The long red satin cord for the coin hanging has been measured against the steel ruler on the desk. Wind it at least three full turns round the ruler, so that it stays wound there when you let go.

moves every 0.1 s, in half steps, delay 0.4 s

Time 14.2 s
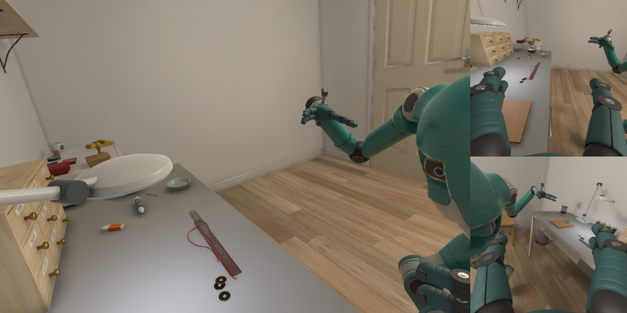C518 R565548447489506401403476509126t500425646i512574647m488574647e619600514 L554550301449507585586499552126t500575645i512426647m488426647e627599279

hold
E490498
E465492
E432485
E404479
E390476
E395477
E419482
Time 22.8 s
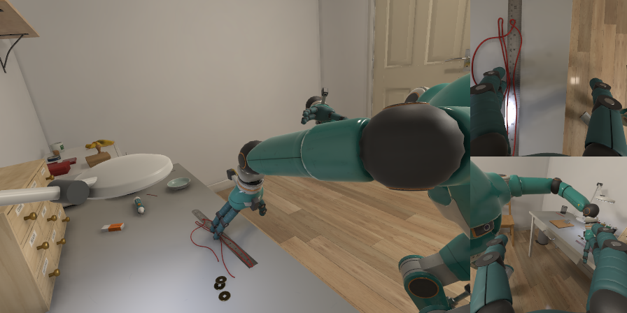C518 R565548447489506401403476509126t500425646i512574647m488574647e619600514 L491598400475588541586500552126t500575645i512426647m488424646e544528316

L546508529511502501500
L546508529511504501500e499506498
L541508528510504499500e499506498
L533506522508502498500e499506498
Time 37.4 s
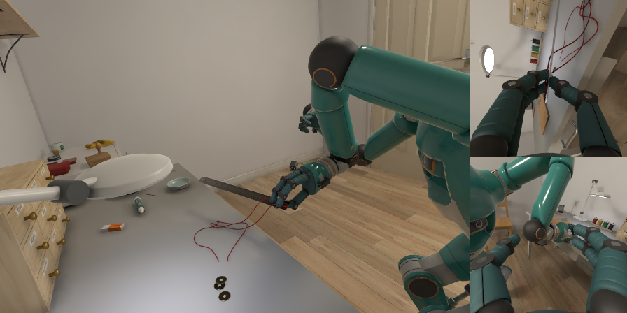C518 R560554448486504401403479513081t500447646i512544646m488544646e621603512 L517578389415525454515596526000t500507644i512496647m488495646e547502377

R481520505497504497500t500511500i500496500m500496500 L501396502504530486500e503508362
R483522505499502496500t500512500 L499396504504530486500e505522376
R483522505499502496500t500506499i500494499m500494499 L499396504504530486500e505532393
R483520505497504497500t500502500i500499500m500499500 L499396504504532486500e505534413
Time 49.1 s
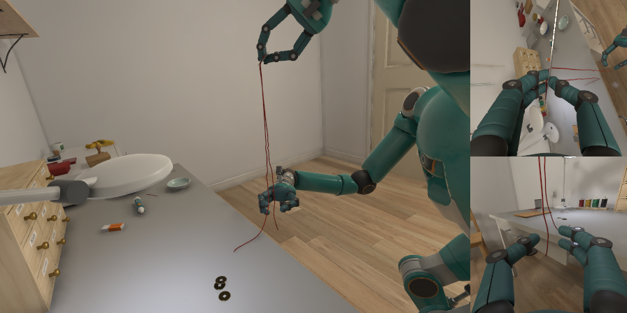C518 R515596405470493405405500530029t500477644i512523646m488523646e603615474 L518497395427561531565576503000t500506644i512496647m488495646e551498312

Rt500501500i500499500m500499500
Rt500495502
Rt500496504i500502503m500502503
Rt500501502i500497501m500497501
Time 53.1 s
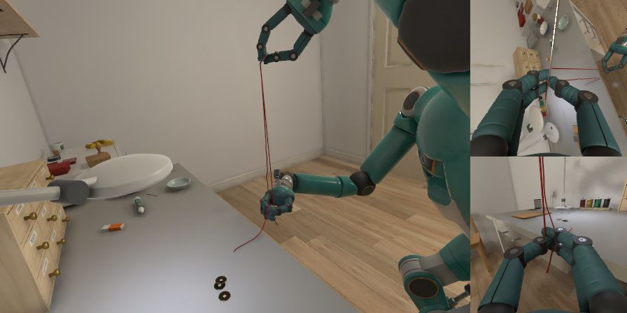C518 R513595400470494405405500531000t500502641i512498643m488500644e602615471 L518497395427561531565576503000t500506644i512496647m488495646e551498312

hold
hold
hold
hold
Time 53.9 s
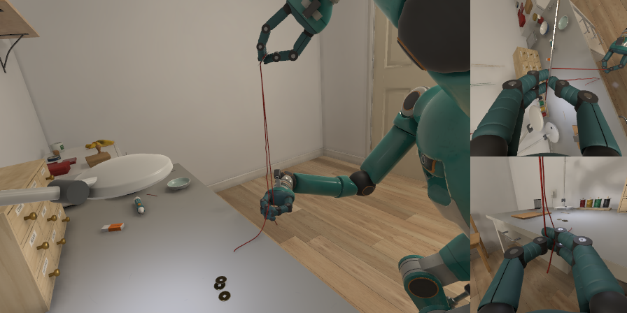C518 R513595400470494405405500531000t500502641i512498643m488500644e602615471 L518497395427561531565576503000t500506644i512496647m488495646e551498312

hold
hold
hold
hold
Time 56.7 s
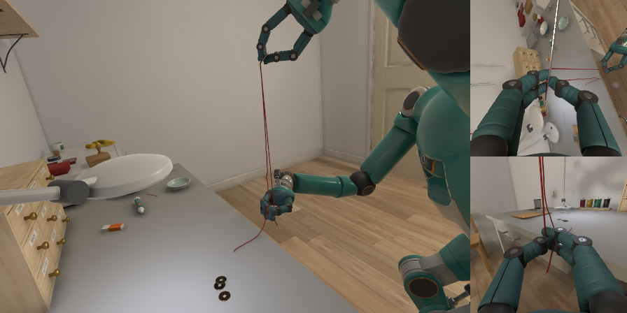C518 R513595400470494405405500531000t500502641i512498643m488501644e602615471 L518497395427561531565576503000t500506644i512496647m488495646e551498312

Rm500504500
hold
hold
hold
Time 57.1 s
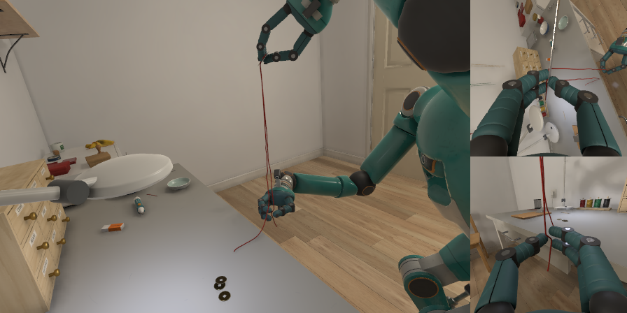C518 R513595400470494405405500531009t500487644i512512646m488513646e602615471 L518497395427561531565576503000t500506644i512496647m488495646e551498312

hold
hold
R503500503
R507500504
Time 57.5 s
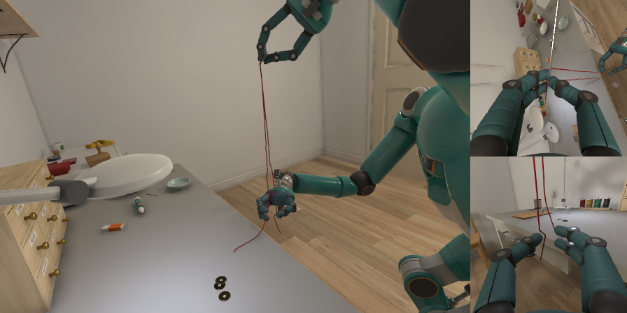C518 R513595400470494405405500531018t500482645i512517646m488517647e602615471 L518497395427561531565576503000t500506644i512496647m488495646e551498312

R510500506
R507500504
R505500503
hold
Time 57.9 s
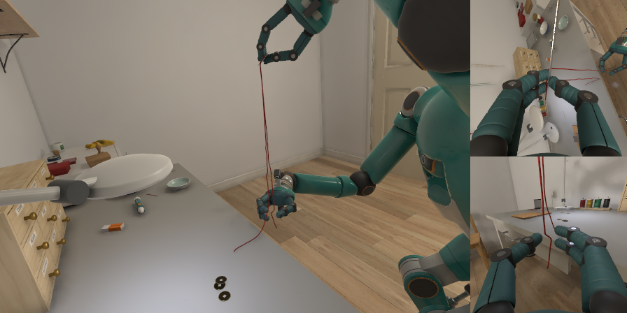C518 R514595400470494405405500531019t500482645i512517646m488517646e602615471 L518497395427561531565576503000t500506644i512496647m488495646e551498312

hold
hold
hold
R500500500
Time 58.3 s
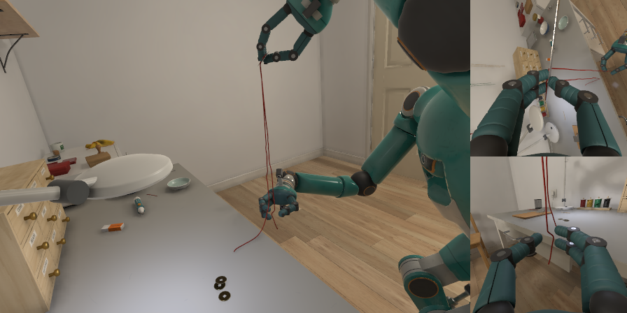C518 R515595401469494405405500531019t500482645i512517646m488517646e603616472 L518497395427561531565576503000t500506644i512496647m488495646e551498312

hold
hold
hold
hold
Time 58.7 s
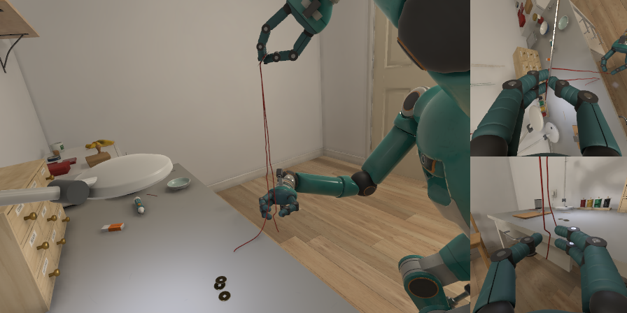C518 R515595401470494405405500531019t500482645i512517646m488517646e603616472 L518497395427561531565576503000t500506644i512496647m488495646e551498312

hold
hold
hold
hold
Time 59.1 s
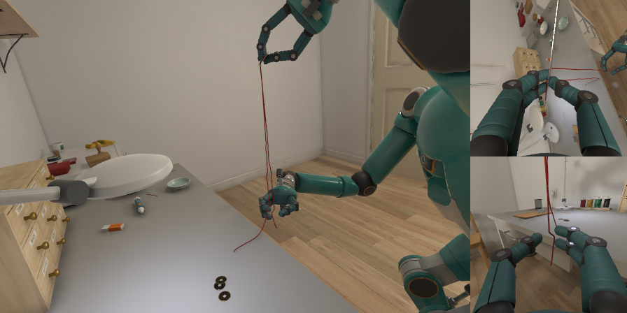C518 R515595401470494405405500531019t500482645i512517646m488517646e603616472 L518497395427561531565576503000t500506644i512496647m488495646e551498312

hold
hold
hold
hold
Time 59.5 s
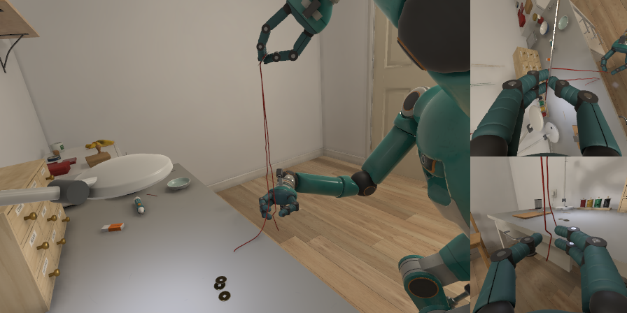C518 R515595401470494405405500531019t500482645i512517646m488517646e603616472 L518497395427561531565576503000t500506644i512496647m488495646e551498312

hold
hold
hold
hold
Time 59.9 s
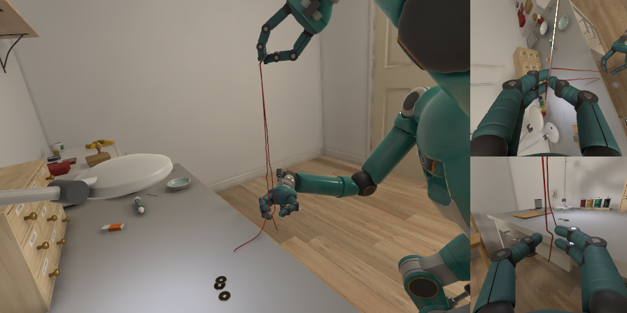C518 R515595401470493405405500531019t500482645i512517646m488517646e603616472 L518497395427561531565576503000t500506644i512496647m488495646e551498312

hold
hold
hold
hold
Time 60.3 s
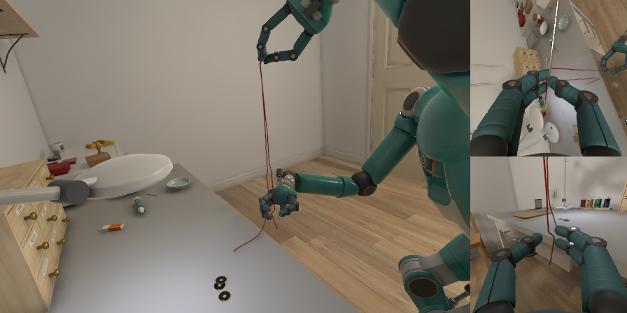C518 R515595401470493405405500531019t500482645i512517646m488517646e603616472 L518497395427561531565576503000t500506644i512496647m488495646e551498312

hold
hold
hold
hold
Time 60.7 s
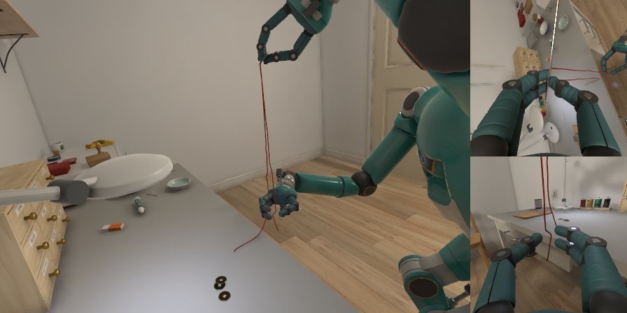C518 R515595401470493405405500531019t500482645i512517646m488517646e603616472 L518497395427561531565576503000t500506644i512496647m488495646e551498312

hold
hold
R499500498
R497500497
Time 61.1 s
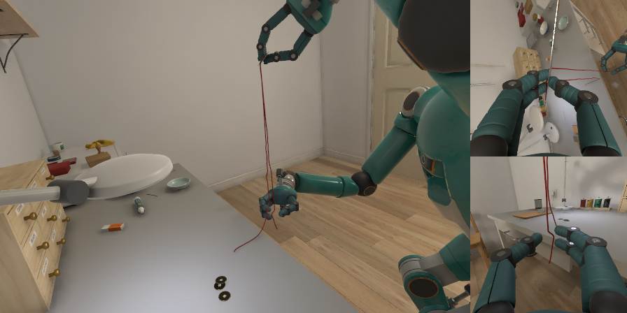C518 R515595401470494405405500531019t500482645i512517646m488517646e603616472 L518497395427561531565576503000t500506644i512496647m488495646e551498312

R496500495
R497500497
hold
hold
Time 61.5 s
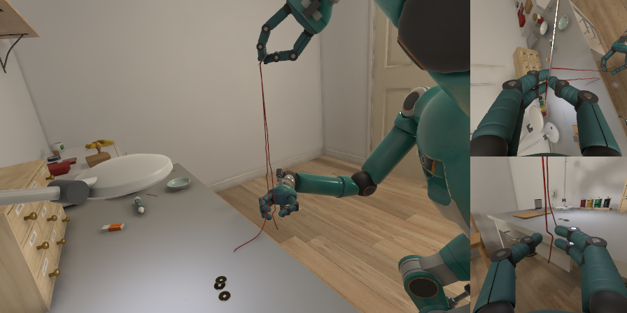C518 R515595401470494405405500531019t500482645i512517646m488517646e603616472 L518497395427561531565576503000t500506644i512496647m488495646e551498312

Rt500504500i500496500m500496500
R499500498t500505500m500495500
Rt500505500i500496500
R500500500t500505500i500495500m500495500
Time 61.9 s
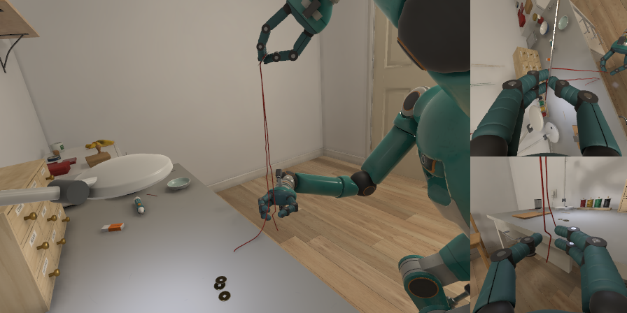C518 R514595400470494405405500531019t500482645i512517646m488517646e603615471 L518497395427561531565576503000t500506644i512496647m488495646e551498312

Rt500505500m500495500
Rt500505500i500495500m500495500
Rt500505500i500495500m500495500
Rt500505500i500495500m500495500
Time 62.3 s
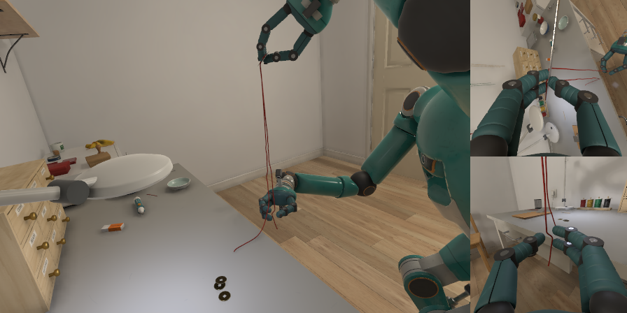C518 R514595400470494405405500531009t500487645i512513646m488512647e603615471 L518497395427561531565576503000t500506644i512496647m488495646e551498312

Rt500505500i500495500m500495500
Rt500505500i500495500m500495500
Rt500505500i500495500m500494500
Rt500502499i500498499m500498499
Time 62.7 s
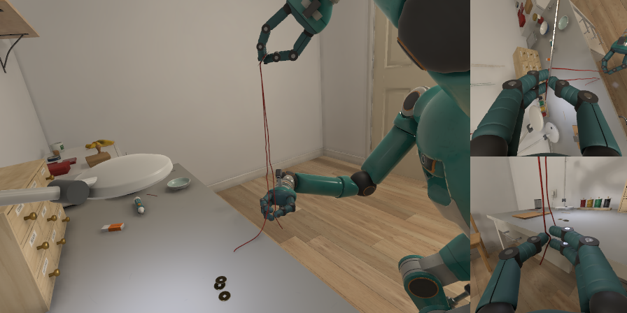C518 R514595400470493405405500531000t500492646i512508647m488507647e603615471 L518497395427561531565576503000t500506644i512496647m488495646e551498312

Rt500514492i500489494m500488494
Rt500526484i500479489m500479488
Rt500532478i500474485m500473484
Rt500528480m500475485
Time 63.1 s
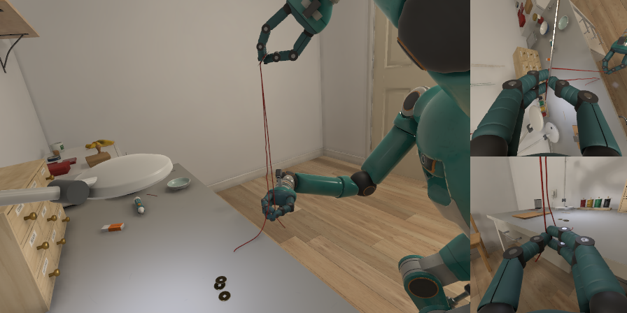C518 R514595400470494405405500531000t500495647i512505648m488504648e603615471 L518497395427561531565576503000t500506644i512496647m488495646e551498312

Ri500478487m500477486
hold
Rt500524482
hold
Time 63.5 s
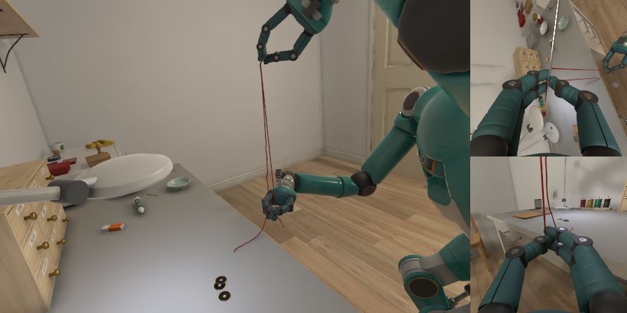C518 R514595400470493405405500531000t500503643i512500645m488499645e603615471 L518497395427561531565576503000t500506644i512496647m488495646e551498312

hold
hold
R501498502 L498500501
R508492514498500501500 L490500501
